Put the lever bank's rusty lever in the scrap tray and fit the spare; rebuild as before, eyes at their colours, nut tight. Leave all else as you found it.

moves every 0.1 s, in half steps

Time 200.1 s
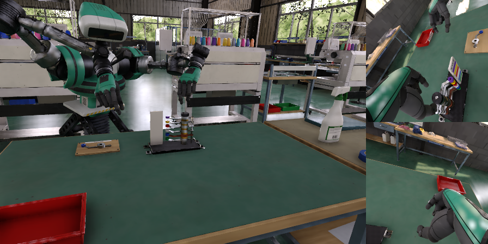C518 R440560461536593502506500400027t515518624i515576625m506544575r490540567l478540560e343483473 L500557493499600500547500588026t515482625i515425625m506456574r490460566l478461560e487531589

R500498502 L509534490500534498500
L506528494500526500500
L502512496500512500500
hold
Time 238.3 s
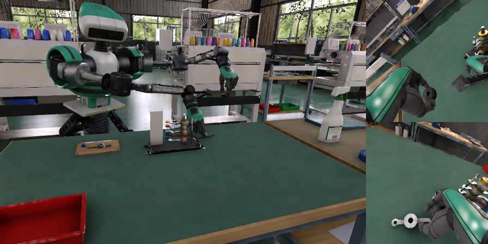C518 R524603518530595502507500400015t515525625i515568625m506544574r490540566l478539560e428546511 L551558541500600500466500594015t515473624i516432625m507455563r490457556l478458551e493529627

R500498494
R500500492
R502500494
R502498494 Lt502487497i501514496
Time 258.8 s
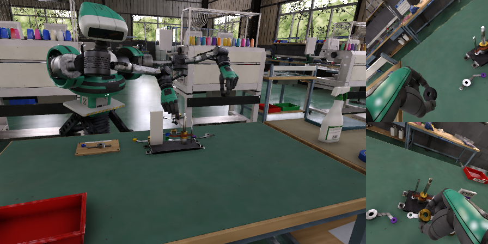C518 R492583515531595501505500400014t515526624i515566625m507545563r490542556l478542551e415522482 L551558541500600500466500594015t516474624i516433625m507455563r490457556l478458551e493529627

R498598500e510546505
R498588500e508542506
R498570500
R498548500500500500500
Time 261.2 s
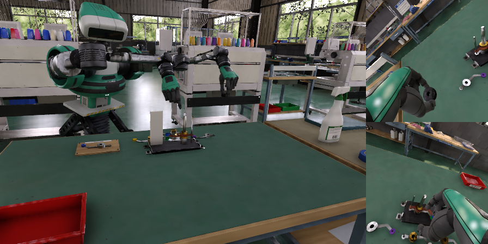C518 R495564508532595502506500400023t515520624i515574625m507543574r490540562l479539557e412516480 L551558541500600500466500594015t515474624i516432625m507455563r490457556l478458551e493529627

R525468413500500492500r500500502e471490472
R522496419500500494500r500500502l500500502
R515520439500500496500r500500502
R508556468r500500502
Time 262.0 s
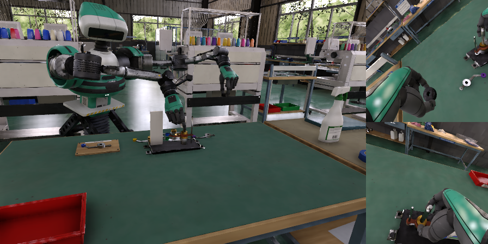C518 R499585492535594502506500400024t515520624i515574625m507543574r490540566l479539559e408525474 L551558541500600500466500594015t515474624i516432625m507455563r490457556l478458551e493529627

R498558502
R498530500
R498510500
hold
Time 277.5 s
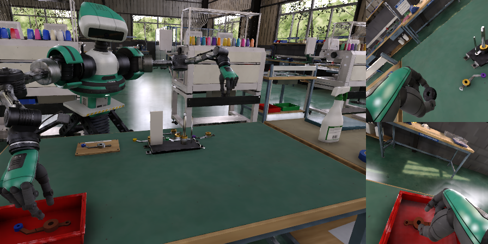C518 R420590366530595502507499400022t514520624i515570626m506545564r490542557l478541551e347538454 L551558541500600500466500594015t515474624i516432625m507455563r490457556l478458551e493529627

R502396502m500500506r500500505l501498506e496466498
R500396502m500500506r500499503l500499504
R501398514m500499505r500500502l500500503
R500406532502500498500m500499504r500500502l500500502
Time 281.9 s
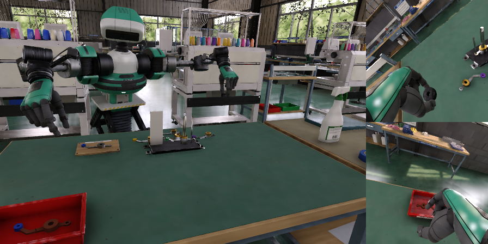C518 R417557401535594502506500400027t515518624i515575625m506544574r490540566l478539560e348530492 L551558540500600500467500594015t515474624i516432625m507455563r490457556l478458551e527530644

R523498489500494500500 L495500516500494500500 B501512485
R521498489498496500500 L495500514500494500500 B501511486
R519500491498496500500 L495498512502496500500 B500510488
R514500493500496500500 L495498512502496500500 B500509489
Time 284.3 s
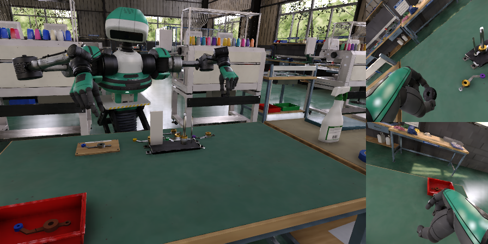C518 R427557448536593501505499400027t515518624i515575625m506544574r490540566l478539560e331531508 L550558539500600500467500594015t515474624i516432625m507455563r490457556l478458551e536530644

R522510605
R512526601
R494552580
R477574557
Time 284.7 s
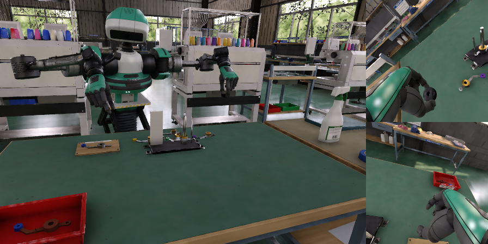C518 R429563469536593501505499400027t515518624i515575625m506544574r490540566l478539560e327532511 L551558540500600500467500594015t515474624i516432625m507455563r490457556l478458551e536530644

R464588538
R454594528
R451594525500500502500
R450592529
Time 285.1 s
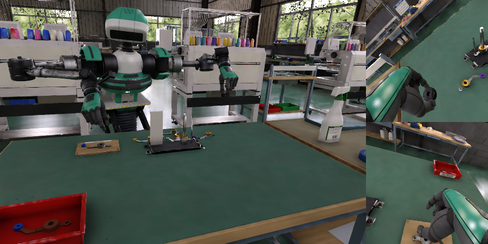C518 R420583475536593502505500400027t515518624i515575625m506544574r490540566l478539560e317534519 L550558539500600500467500594015t515474624i516432625m507455563r490457556l478458551e536530644

R454582534
R460568532
R475540519
hold
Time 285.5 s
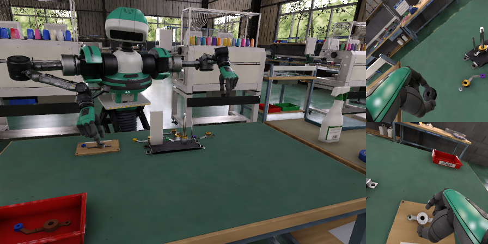C518 R412597481536593502505500400027t515518624i515575625m506544574r490540566l478539560e312533526 L550558540500600500467500594015t515474624i516432625m507455563r490457556l478458551e536530644

R500500500
hold
hold
hold
R500502500
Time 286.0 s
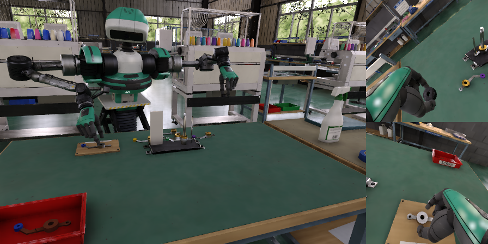C518 R412597481536593502505500400027t515518624i515575625m506544574r490540566l478539560e312533526 L550558539500600500467500594015t515474624i516432625m507455563r490457556l478458551e536530644

R500504498
R502508496
R502508496
R502508498500498500500
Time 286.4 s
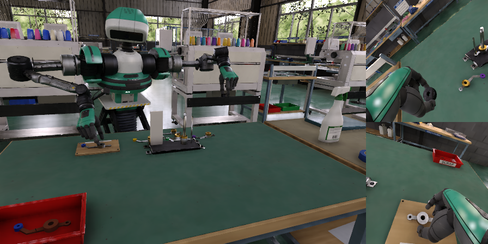C518 R413599481536593502505500400027t515518624i515575625m506544574r490540566l478539560e313534525 L550558539500600500467500594015t515474624i516432625m507455563r490457556l478458551e536530644

R502506498
R502508498
R502508498
R500508500
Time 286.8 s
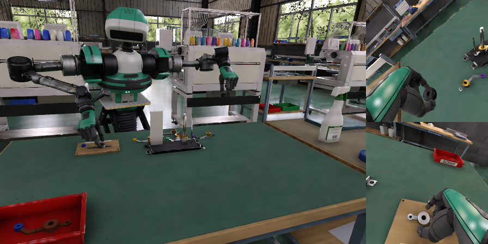C518 R413600480536593502506500400027t515518624i515575625m506544574r490540566l478539560e313534524 L550558539500600500467500594015t515474624i516432625m507455563r490457556l478458551e536530644

R500508500
R500510500
R500510500
R498508502
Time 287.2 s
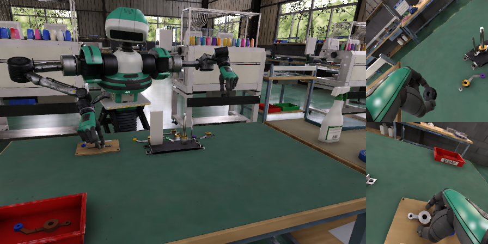C518 R413603480536593502506500400027t515518624i515575625m506544574r490540566l478539560e314535524 L550558539500600500467500594015t515474624i516432625m507455563r490457556l478458551e536530644

R498508502
R500508500
R500500500
Rt500501500
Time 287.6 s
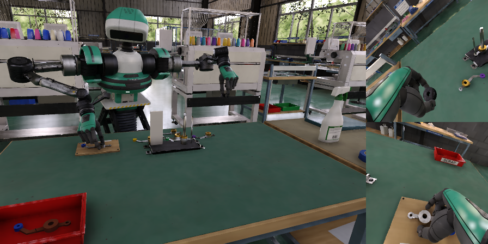C518 R413603480536593502506500400027t515518624i515575625m506544574r490540566l478539560e314535524 L550558540500600500467500594015t515474624i516432625m507455563r490457556l478458551e536530644

hold
hold
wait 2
R498498500
Rt500502500i500497500
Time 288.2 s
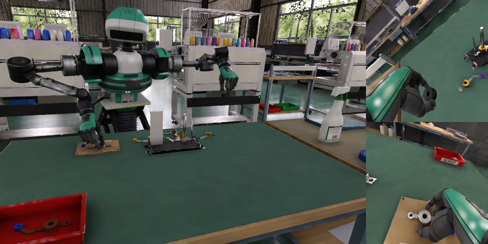C518 R413603480536593502506500400026t515518624i515575625m506544574r490540566l478539560e313535524 L550558539500600500467500594015t515474624i516432625m507455563r490457556l478458551e536530644

Rt500504500i500495500
Rt500504500i500495500
Rt500504500i500495500
Rt500504500i500495500
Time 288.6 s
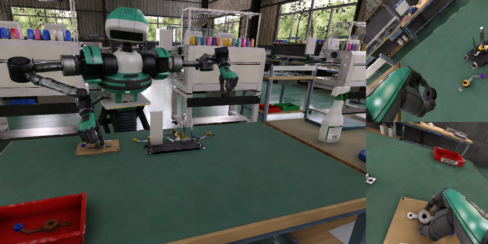C518 R413603480536593502506500400019t515523624i515570626m506544574r490540566l478539560e313535524 L550558539500600500467500594015t515474624i516432625m507455563r490457556l478458551e536530644

Ri500495500
Rt499504500i500494500
Rt500502500i500497499
Rt500507499i501492498m500500498r500501499l500501498
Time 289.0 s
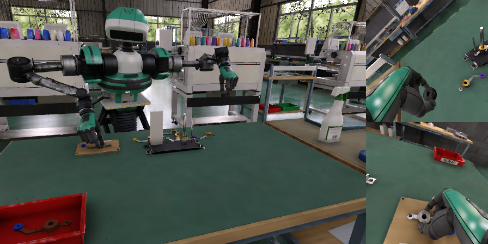C518 R413603480536593502506500400016t515524625i515566626m506544574r490540566l478539560e313535524 L550558539500600500467500594015t515474624i516432625m507455563r490457556l478458551e536530644

Rt501513497i502488496m500500497r500500497l501500497
R500496500t501515496i502487496m500500497l501501497
R504482498502500506500t502516496i502486496m500500497r500500497l501501497
R510464493501500510500m500500497r500500497
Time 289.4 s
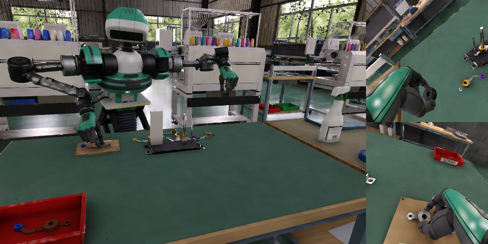C518 R413602480534594502506500400014t515526624i515565625m506544571r490540563l479540556e314535523 L550558539500600500467500594015t515474624i516432625m507455563r490457556l478458551e536530644

R525442483500500508500m500500497r500500497l500500498
R535426474m500500497r500500497l500500498
R542414470
R544410472t501514496m500500497r500501497l500501498
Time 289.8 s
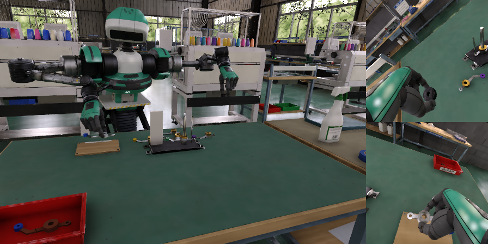C518 R420587475531595502506500400014t515526624i515565625m507544567r491540559l479540554e319535518 L550558539500600500467500594015t515474624i516432625m507455563r490457556l478458551e536530644

R543408476
R545408480i502485496m500500497l500501498
R551412487m500501498r499501499e552486459
R560420495
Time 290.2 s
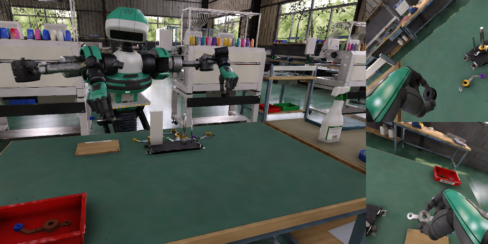C518 R430567471530595502506500400014t515526624i515565625m507544564r490541557l478541551e329534509 L550558539500600500467500594015t515474624i516432625m507455563r490457556l478458551e536530644

R576438506
R589460517t502514497r500501499
R595480523
R597494529500498498500e592494469
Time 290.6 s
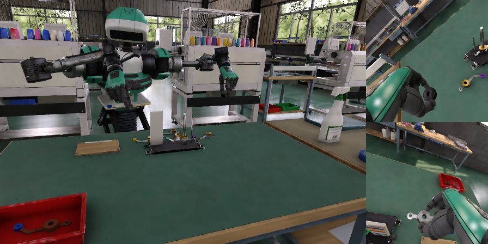C518 R448558474530595502506500400014t515526624i515565625m507545563r490542556l478541551e347532500 L550558539500600500467500594015t515474624i516432625m507455563r490457556l478458551e536530644

R598502531e596492475
R598502531e597496481
R598502531e599498489
R596504533e598496497
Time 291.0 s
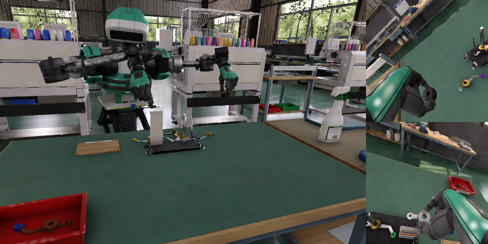C518 R469558481531595503507501400014t516526624i515565625m507545563r490542556l478541551e368531496 L551558539500600500467500594015t515474624i516432625m507455563r490457556l478458551e536530644

R596504533e596494503
R596504531
R594502531
R589506529
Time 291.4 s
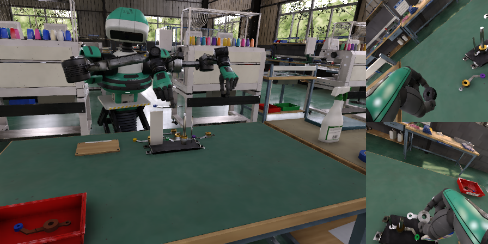C518 R490559489531595503507501400014t516526624i515565625m507545563r490542556l478541551e390530499 L551558539500600500467500594015t515474624i516432625m507455563r490457556l478458551e536531644

R563522521
R533534512
R512526505
R502508500500500500500
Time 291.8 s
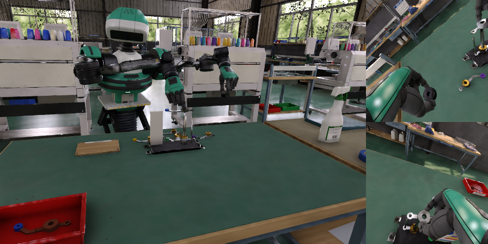C518 R499565492531595502507500400014t516526624i515565625m507545563r490542556l478541551e398533502 L551558539500600500467500594015t515474624i516432625m507455563r490457556l478458551e536531644

hold
R500498502
hold
hold
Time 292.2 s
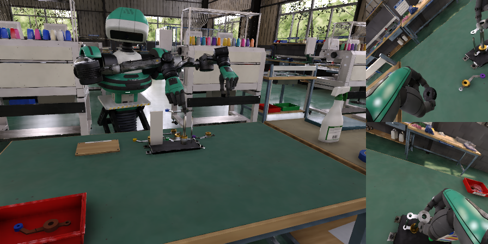C518 R499565492531595502507500400014t516526624i515565625m507545563r490542556l478541551e399533502 L551558540500600500467500594015t515474624i516432625m507455563r490457556l478458551e536531644

R500500500500502500500
R500504500500506500500e506494502
R502506500500506500500
R502506500500504500500
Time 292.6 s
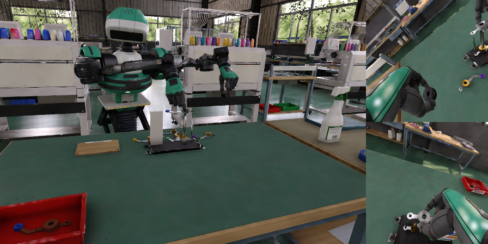C518 R500566492531595501504500400014t516526624i515565625m507545563r490542556l478541551e400532502 L551558540500600500467500594015t515474624i516432625m507455563r490457556l478458551e536530644

R500508500
R498508500
R498506500
R500506500
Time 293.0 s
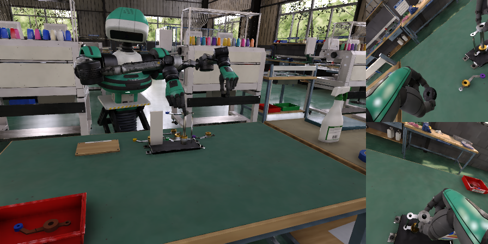C518 R500567492531595501503500400014t516526624i515565625m507545563r490542556l478541551e400533502 L550558539500600500467500594015t515474624i516432625m507455563r490457556l478458551e536530644

R500506500
R500506500
R500506500
R500506502 Lt500487496
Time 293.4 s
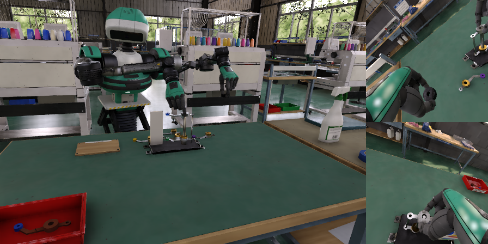C518 R500569492531595501503500400014t516526624i515565625m507545563r490542556l478541551e400534502 L551558539500600500467500594015t515474624i516432625m507455563r490457556l478458551e536530644

R498506502
R496504502
R496504500
R500504498
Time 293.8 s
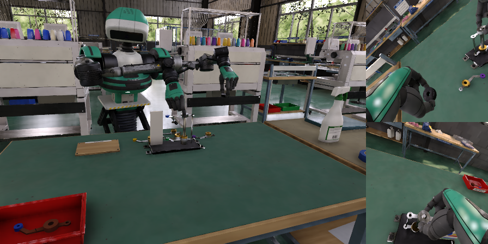C518 R500570492531595501503500400015t516525624i515565625m507545563r490542556l478541551e399534502 L551558539500600500467500594015t515474624i516432625m507455563r490457556l478458551e536530644

R502506500
R502506500
R500508500
R498508500
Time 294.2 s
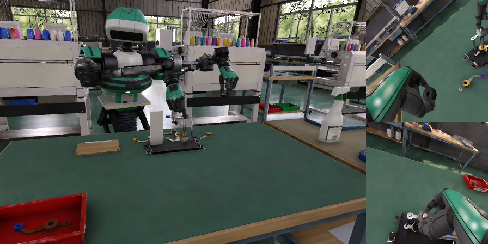C518 R500572492531595501503501400015t516525624i515565625m507545563r490542556l478541551e400535502 L551558539500600500467500594015t515474624i516432625m507455563r490457556l478458551e536530644

R498508500
hold
hold
hold
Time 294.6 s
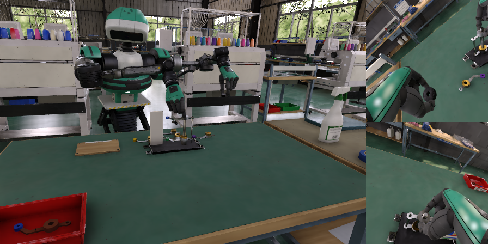C518 R500573492531595501503500400015t516525624i515565625m507545563r490542556l478541551e399536502 L551558539500600500467500594015t515474624i516432625m507455563r490457556l478458551e536530644

R498528500
R498560500
R498576500e496530502
R498574500e498526504
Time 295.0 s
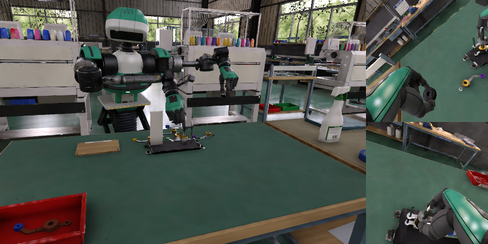C518 R500585492531595502503501400015t516525624i515565625m507545563r490542556l478541551e399540502 L551558539500600500467500594015t515474624i516432625m507455563r490457556l478458551e536530644

R498556502e500522504
R498536502t500512497i501490497r500501500e500514502
Rt500504499i500497499r500501500
Rt500499500i500501500r500499500
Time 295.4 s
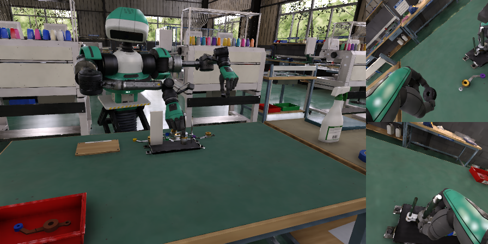C518 R500592492531595502503501400016t516525624i515566625m507545563r490543556l478541551e399544503 L551558539500600500467500594015t515474624i516432625m507455563r490457556l478458551e536530644

R498496500t500498500r500499500
R498490500t500499500
R500462500t500499500i500501500
R500430500t500496500i500504500
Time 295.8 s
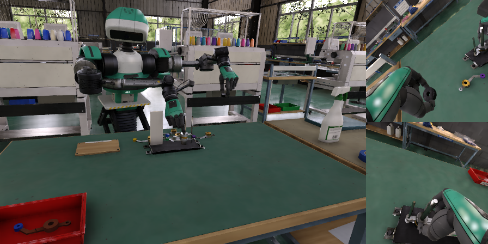C518 R500586492531595501503500400018t516523624i515567626m507545563r490542556l478541551e399542503 L550558539500600500467500594015t515474624i516432625m507455563r490457556l478458551e536530644

R500410500i500507500m500499505r500500503l500500503
R502404502t499498500i500506500m500498507r500499504l500499503e504456498
R504404504m500499507r500499507l501498506e508452500
R508414506m500500506
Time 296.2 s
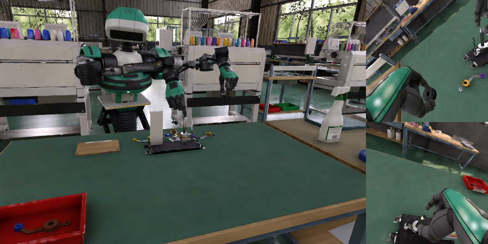C518 R500566492531595501503500400024t515520624i515574626m507543571r490541562l479540556e400533502 L550558539500600500467500594015t515474624i516432625m507455563r490457556l478458551e536530644

R525446523500500498500r500499504l500500503
R544476544500498498500r500500502l500500502
R559496559500498498500r500500502 Lt502487497
R566504568498498496500e564496538
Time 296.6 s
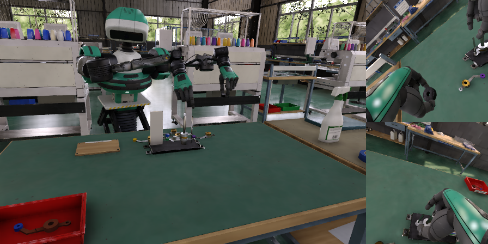C518 R510562503532595502504501400024t515520624i515574626m507544573r490540565l479539559e409530507 L550558539500600500467500594015t515474624i516432625m507455563r490457556l478458551e536530644

R570508572498498496500m500500501l500500501e564492544
R568510572500498496500e563480550
R566522568500498496500e557488551
R559536561500498494500e551508549
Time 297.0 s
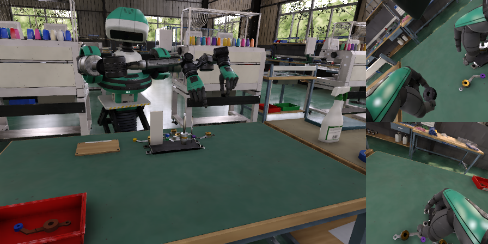C518 R524566518535594502506500400024t515520624i515574626m507543574r490540566l478539560e422528517 L550558540500600500467500594015t516474624i516432625m507455563r490457556l478458551e536530644

R544564546500498496500e538530538
R528582530
R513596515
R502598504
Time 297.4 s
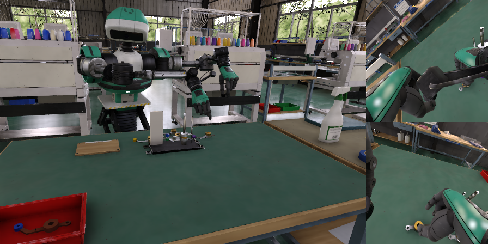C518 R530584524536593503506500400024t515520624i515574626m507543574r490540566l478539560e428536524 L551558539500600500467500594015t516474624i516432625m507455563r490457556l478458551e536530644

R498592500
R498578500
R498546502e500532506
R498516502
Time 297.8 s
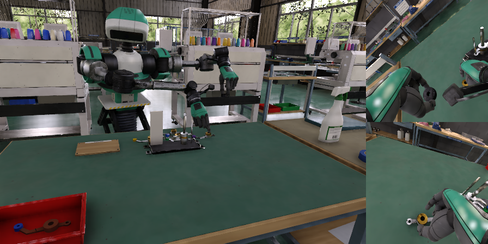C518 R530598524536593503507500400024t515520624i515574626m507543574r490540566l478539560e428545526 L551558539500600500467500594015t516474624i516432625m507455563r490457556l478458551e536530644

hold
hold
R500512498
R502524496
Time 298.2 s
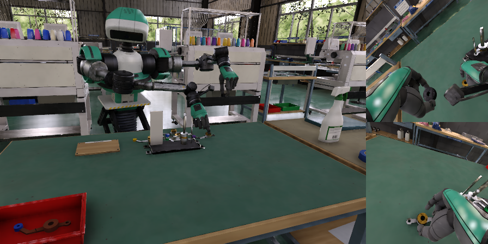C518 R530600523536593503506500400024t515520624i515574626m507543574r490540566l478539560e428546526 L550558540500600500467500594015t516474624i516432625m507455563r490457556l478458551e536530644

R502526496
R500520500
R500510500e500514506
hold
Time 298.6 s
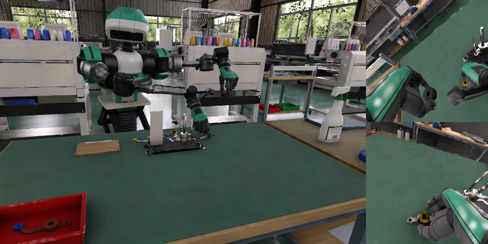C518 R530603523536593503506500400024t515520624i515574626m507543574r490540566l478539560e428549527 L551558539500600500467500594015t516474624i516432625m507455563r490457556l478458551e536530644

hold
Rt500503500i500497500
Rt500505500i500494500
Rt500505500
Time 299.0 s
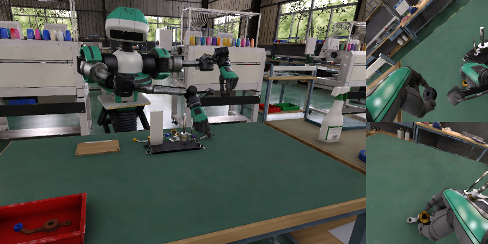C518 R530603523536593503506500400018t515523624i515570626m507543574r490540566l478539560e428549527 L551558539500600500467500594015t516474624i516432625m507455563r490457556l478458551e536530644

Rt500505500i500494500
Rt500504500i500494500
Rt499504500i500494500
Rt500502499i501496499
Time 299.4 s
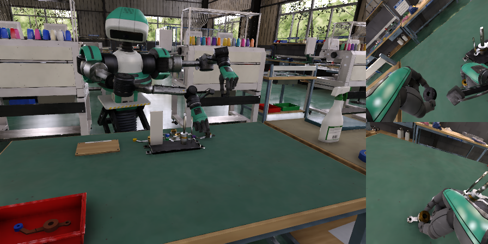C518 R530603523536593503506500400014t515526625i515566626m507543574r490540566l478539560e428549527 L550558539500600500467500594015t516474624i516432625m507455563r490457556l478458551e536530644

Rt500507498i501493497m500500498r500500498l501500498
Rt501512497i502489496m500500497r500500497
Ri501490497m500500497l501500497
R500494502m500500497r500500497
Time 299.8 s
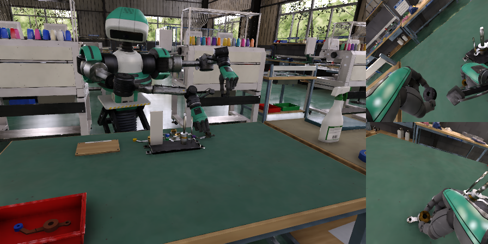C518 R530603523536593503506500400012t515527624i516564625m507544571r490540563l479539557e428549527 L550558539500600500467500594015t516474624i516432625m507455563r490457556l478458551e536530644

R500464500m500500497r500500497l500500498
R500430500m500500497r500500497l500500498
R500406500t500507499i501494499m500500497r500500497l500500498
R500396500t500504499i500497499m500500497l500501498e503450488
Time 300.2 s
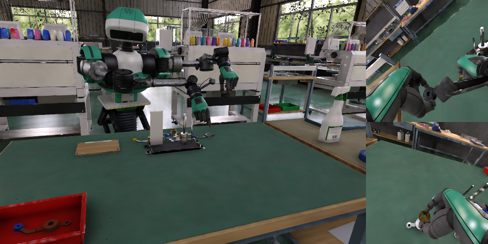C518 R530587523536593503506500400012t515528624i515565625m507544567r491540560l479540554e428544525 L551558539500600500467500594015t516474624i516432625m507455563r490457556l478458551e536530644

R498394496r499501499e501444488
R493398490e495434486
R475408475t500504499i501495499e479436473
R456422460e458440458
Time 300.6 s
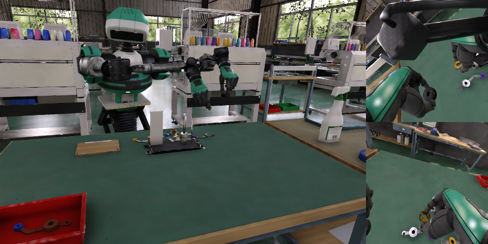C518 R527567519536593502506500400012t515527624i515565625m507544566r490541559l478540553e426531521 L551558540500600500467500594015t516474624i516432625m507455563r490457556l478458551e536530644

R439448443m499500501r500501500e439460445
R432472432t500506499i501494499m499500500e431482442
R428488428t501507498i501493498m500501499r500501499l500501499e425496444
R426492428t501508498i501492498m500501498r500501498e423500450
